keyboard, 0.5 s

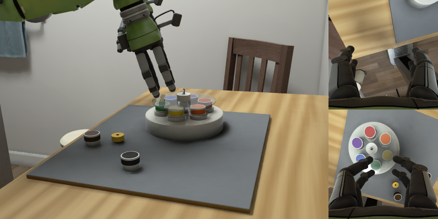R -9 191 781, 33 95 -2, 0 -2 -100, 44, tips 18 -30 147, 18 30 147, -18 30 147, -18 -30 146. L -74 145 1086, 6 99 -15, -58 -9 -81, 126, tips 18 74 147, 18 -74 147, -18 -74 147, -18 74 147. Base. Camera 311, -1 30 95, 100 3 0

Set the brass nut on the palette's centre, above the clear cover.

R> a83 f41 s42 k1 q11 j15 x1
